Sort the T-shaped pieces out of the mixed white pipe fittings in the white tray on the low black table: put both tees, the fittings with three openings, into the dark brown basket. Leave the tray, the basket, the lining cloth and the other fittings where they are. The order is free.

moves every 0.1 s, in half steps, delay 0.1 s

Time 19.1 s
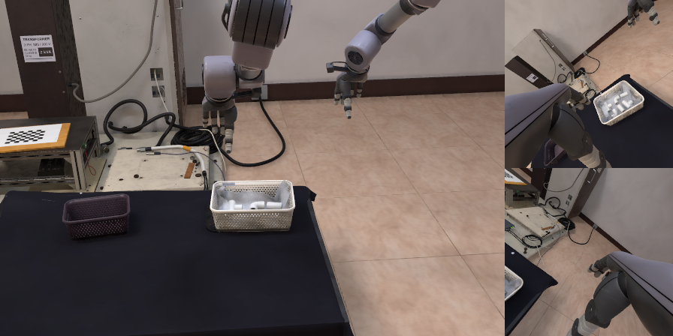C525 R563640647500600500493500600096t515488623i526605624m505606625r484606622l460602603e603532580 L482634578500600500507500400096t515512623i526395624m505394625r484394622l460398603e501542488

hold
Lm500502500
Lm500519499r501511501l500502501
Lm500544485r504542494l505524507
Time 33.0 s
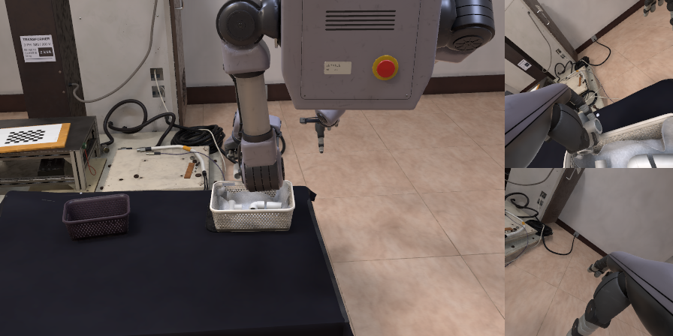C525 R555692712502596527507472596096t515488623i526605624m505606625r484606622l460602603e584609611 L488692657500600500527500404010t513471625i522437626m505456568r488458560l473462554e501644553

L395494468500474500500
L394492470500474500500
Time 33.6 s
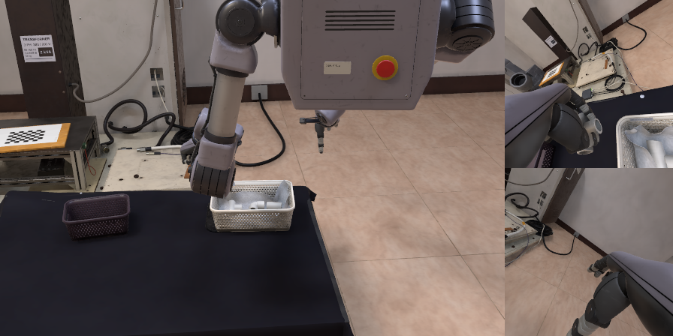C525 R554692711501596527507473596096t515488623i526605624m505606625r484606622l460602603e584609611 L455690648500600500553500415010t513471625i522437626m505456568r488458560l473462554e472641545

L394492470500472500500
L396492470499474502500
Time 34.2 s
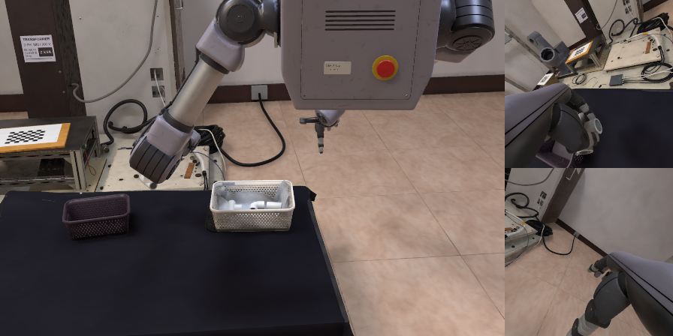C525 R555692711502596527507473596096t515488623i526605624m505606625r484606622l460602603e584609611 L420688637501600500576499435010t513471625i522437626m505456568r488458560l473462554e442626540

L394494470499474502500
L396494470499474502500
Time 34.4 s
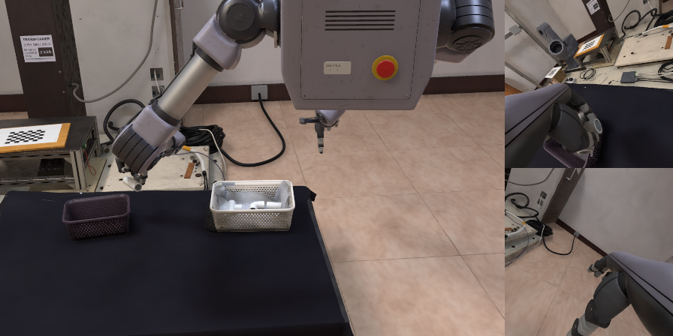C525 R554692711501596527507473596096t515488623i526605624m505606625r484606622l460602603e584609611 L409688634501600500582499443010t513472625i522437626m505456568r488458560l473462554e434620540

L396500470502474501500
L400512470502474501500
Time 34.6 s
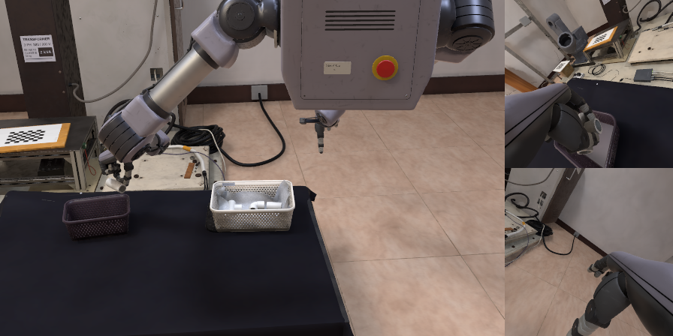C525 R554692711501596527507473596096t515488623i526605624m505606625r484606622l460602603e584609611 L394687630500600500588500453010t513472625i522437626m505456568r488458560l473462554e426611541

L409536473499476502500
L429562479499482502500
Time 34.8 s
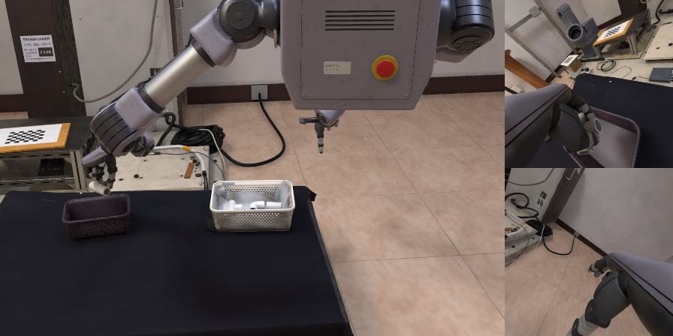C525 R554692711501596527507473596096t515488623i526605624m505606625r484606622l460602603e584609611 L385688628501600501592500460010t513472625i522437626m505456568r488458560l473462554e425610542

L462586487499488502500
L491594496
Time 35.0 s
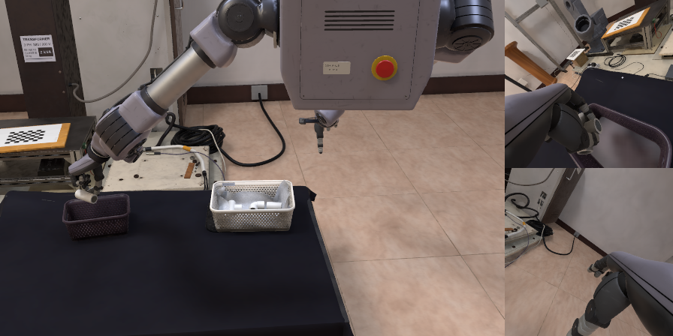C525 R554692711501596527507473596096t515488623i526605624m505606625r484606622l460602603e584609611 L376694625501600500594500467010t513471625i522437626m505456568r488458560l473462554e429615546

L504586501
L506568502
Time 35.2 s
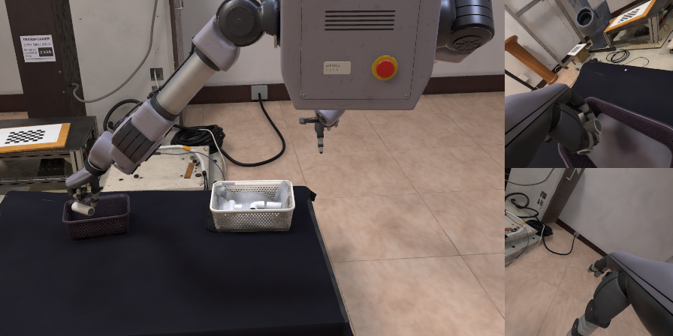C525 R555692711502596527507472596096t515488623i526605624m505606625r484606622l460602603e584609611 L375707624500600500595500469010t513472625i522437626m505456568r488458560l473462554e438624555

L504550501
L504534501
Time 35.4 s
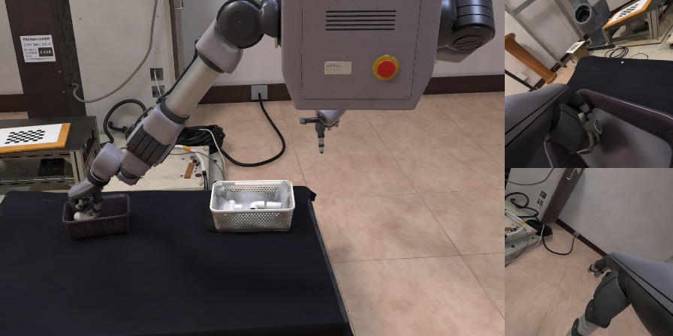C525 R555692711502596527507472596096t515488623i526605624m505606625r484606622l460602603e584609611 L375712624500600500595500469010t513472625i522437626m505456568r488458560l473462554e440626557

L504516501
L502506501
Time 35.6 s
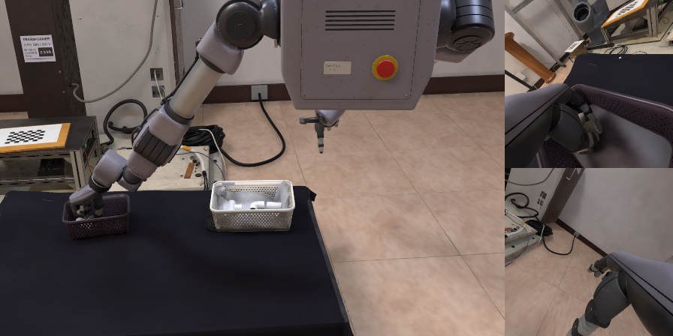C525 R554692711502596527507472596096t515488623i526605624m505606625r484606622l460602603e584609611 L375716625500600500595500469010t513472625i522437626m505456568r488458560l473462554e443627561

hold
hold
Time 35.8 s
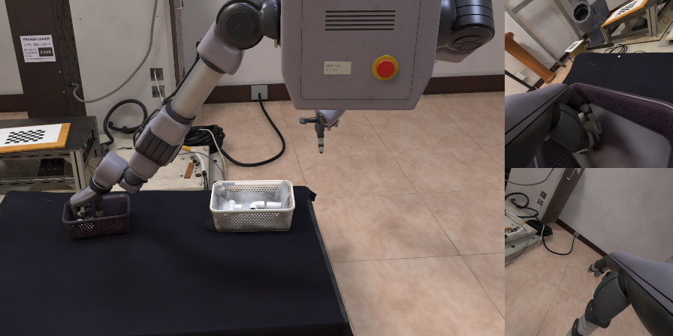C525 R554692711502596527507473596096t515488623i526605624m505606625r484606622l460602603e584609611 L375717625500600500595500469010t513472625i522437626m505456568r488458560l473462554e443628561

Lt501492498i499507498r500500501l500500501
L500502500t501497499i500502499r500500501l500500501
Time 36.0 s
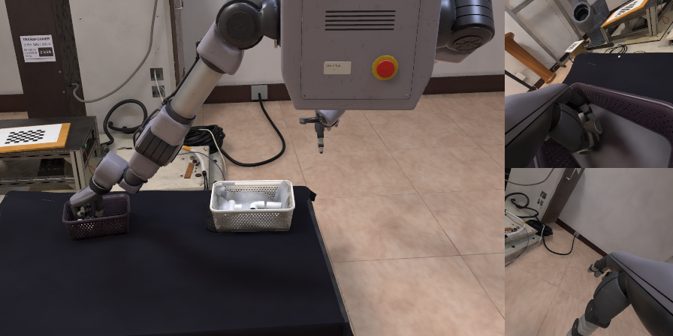C525 R554692711501596527507473596096t515488623i526605624m505606625r484606622l460602603e584609611 L375717625499600500595501469010t513472625i522437626m505456568r488458560l473462554e443628561

Lt500501500i500499500r500500499l500500499
L502498501r500500499l500500499
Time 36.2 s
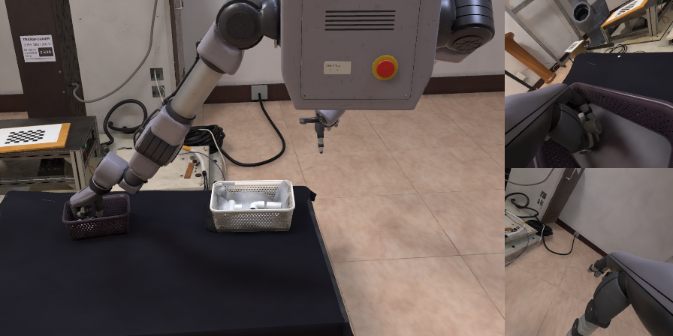C525 R554692711502596527507473596096t515488623i526605624m505606625r484606622l460602603e584609611 L375717625500600500595500469011t513472625i522435626m505456568r488458560l473462555e444628562

L500496500t500501500
L498494499t500501500i500499500
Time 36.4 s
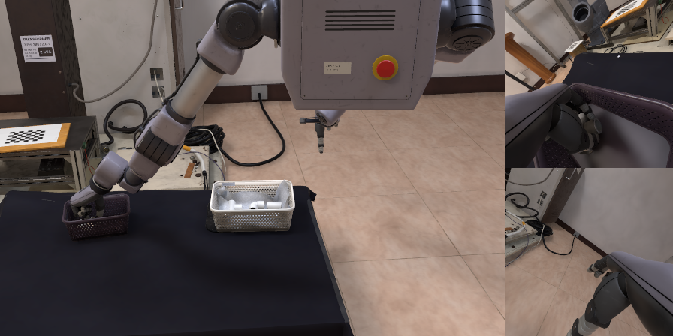C525 R554692711502596527507473596096t515488623i526605624m505606625r484606622l460602603e584609611 L376717625499600500595500469013t513473625i522435626m505456568r488458559l473462554e444628561

L500484500501500498500t500503500i500497500
L500470500t501506500i501494500m500500502r500501502l500500502
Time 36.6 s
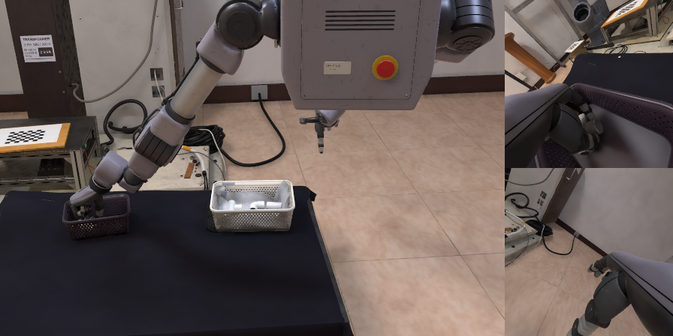C525 R554692711502596527507473596096t515488623i526605624m505606625r484606622l460602603e584609611 L375716625500600500595500469013t513474625i522434626m505456568r488458559l473462554e443627561

L498450499500500500500i500494500m500500504r500501504l500501504
L498430499t501503500m500500505r500501505l500501504
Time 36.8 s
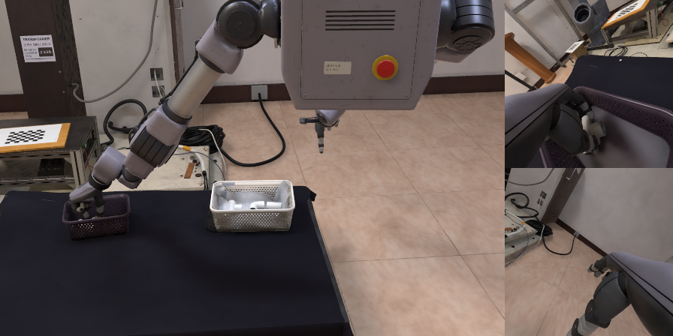C525 R555692711501596527507473596096t515488623i526605624m505606625r484606622l460602603e584609611 L375710625500600500595500469020t514478625i523429626m505457570r489459561l473462556e439625555

L504410501500502500500m500500504r500501504l500500503
L516402504500506500500l500500502
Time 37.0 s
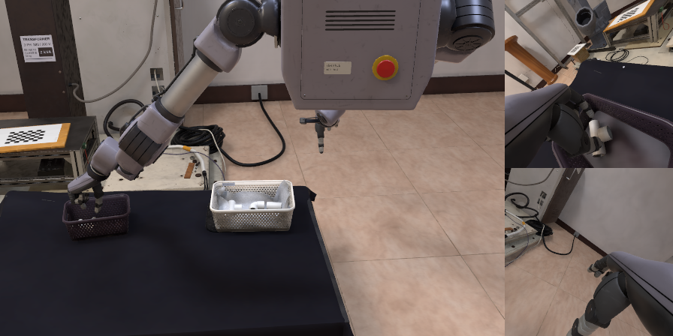C525 R555692711501596527507473596096t515488623i526605624m505606625r484606622l460602603e584609611 L376703625499600500595501469022t514479625i523428626m505457572r489460564l473462558e436623552

L548418508499516497500t501500500
L584442511499524497500m500500501r500500501
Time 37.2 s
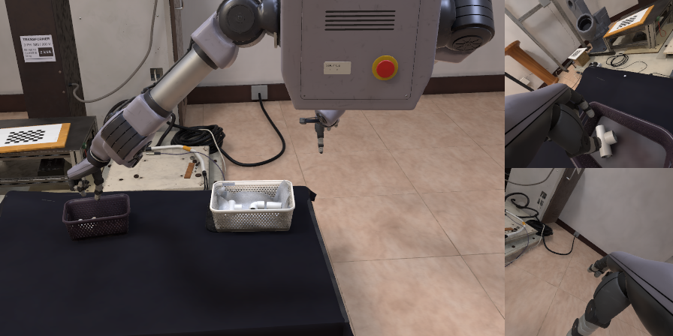C525 R554692711501596527507473596096t515488623i526605624m505606625r484606622l460602603e584609611 L378693625499600501594501466022t514479625i523428626m505457573r489460565l473462559e429615545

L604472515499530497500i500501500
L610494515499532497500
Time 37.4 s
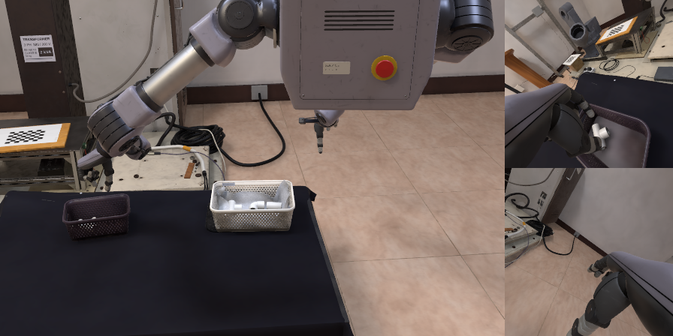C525 R554692711501596527507473596096t515488623i526605624m505606625r484606622l460602603e584609611 L388687626499600500590501457022t515479625i523428626m505457574r489460566l473462559e425609540

L612504516501534498500
L609508517501534498500
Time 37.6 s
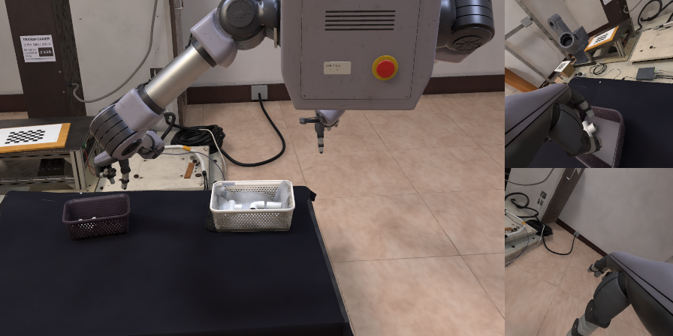C525 R555692711502596527507473596096t515488623i526605624m505606625r484606622l460602603e584609611 L400687628500600500584500446022t515479625i523429626m505457574r489460566l473462559e426610537

L608510516500534500500
L607508518500532500500
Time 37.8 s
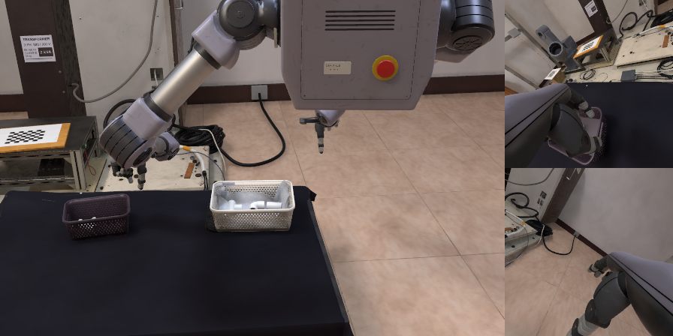C525 R554692711502596527507473596096t515488623i526605624m505606625r484606622l460602603e584609611 L412688630500600500576500435021t515479625i523429626m505457574r489460566l473462559e431615535

L611508517501532498500
L609510517501532498500
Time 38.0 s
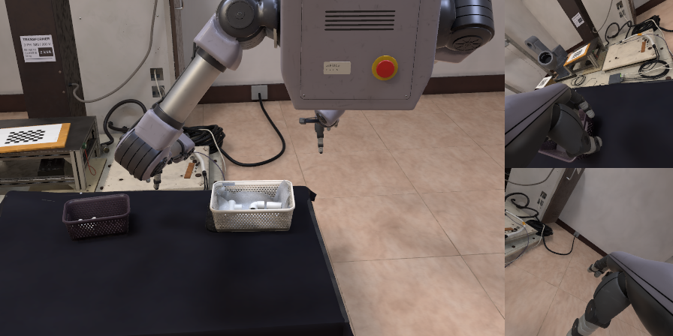C525 R554692711502596527507473596096t515488623i526605624m505606625r484606622l460602603e584609611 L424689631499600500568501427021t515479625i523429626m505457574r489460566l473462559e439622533

L609508517501534498500
L608508516501534498500
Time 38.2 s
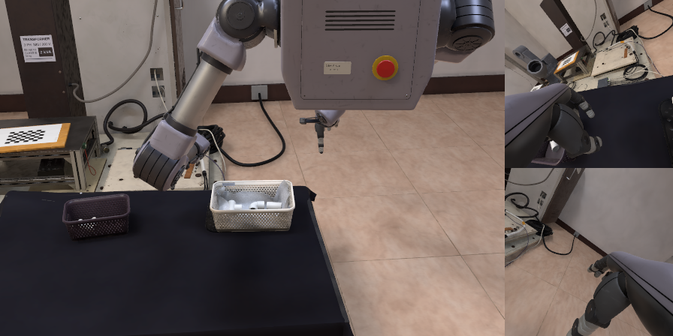C525 R554692711502596527507473596096t515488623i526605624m505606625r484606622l460602603e584609611 L436690633500600500558501419021t515479625i523429626m505457574r489460566l473462559e447628532

L608508516501532498500
L608508516500532500500
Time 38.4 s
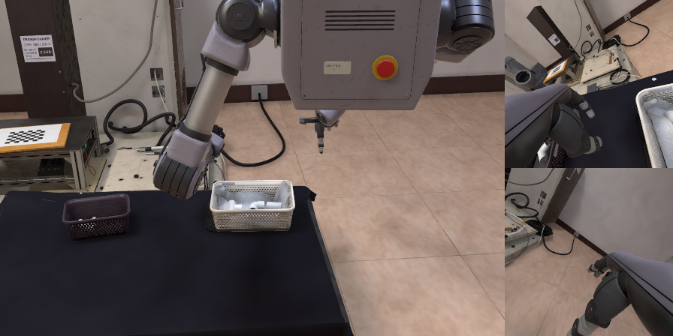C525 R554692711502596527507473596096t515488623i526605624m505606625r484606622l460602603e584609611 L448691635500600501547501412021t515479625i523429626m505457574r489460566l473462559e457633531

L609510517500532500500
L606508515501532498500
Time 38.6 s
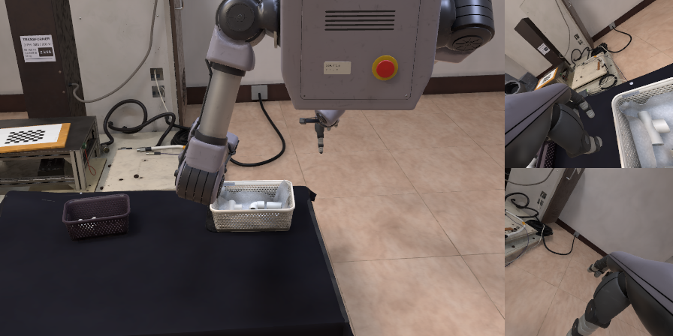C525 R554692711502596527507473596096t515488623i526605624m505606625r484606622l460602603e584609611 L460692637499600500537501407021t515479625i523429626m505457574r489460566l473462559e469638532

L585506514499526497500
L558504510498518499500
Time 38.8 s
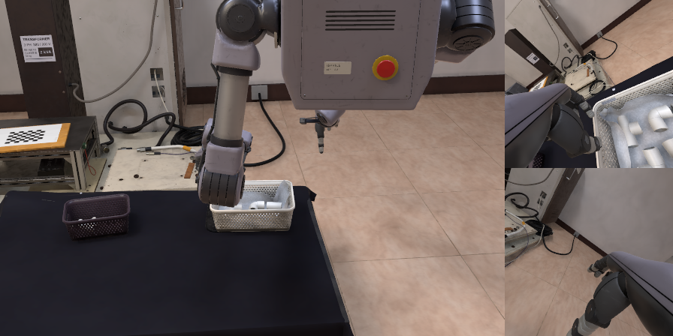C525 R555692711502596527507473596096t515488623i526605624m505606625r484606622l460602603e584609611 L473693638500600500524500403021t515479625i523429626m505457574r489460566l473462559e484641534

L528502505500510500500
hold
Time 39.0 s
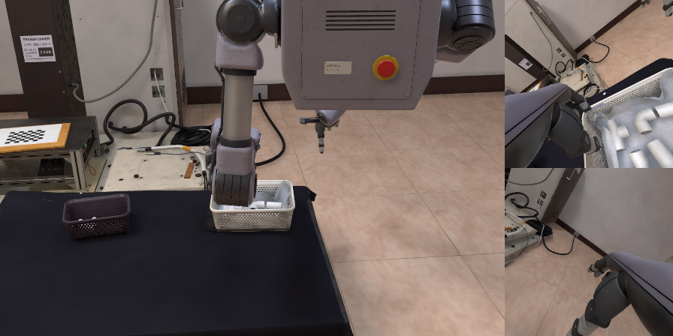C525 R555692711502596527507473596096t515488623i526605624m505606625r484606622l460602603e584609611 L477693639500600500520500402021t515479625i523429626m505457574r489460566l473462559e486642534

hold
hold
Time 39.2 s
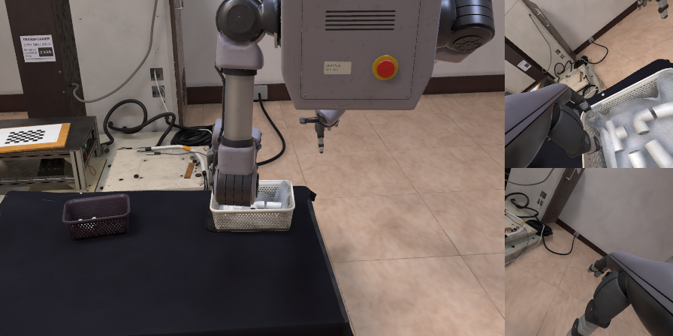C525 R554692711502596527507473596096t515488623i526605624m505606625r484606622l460602603e584609611 L477693639500600500519500402021t515479625i523429626m505457574r489460566l473462559e488642534

L516516504t500499500i500501500
L531536508
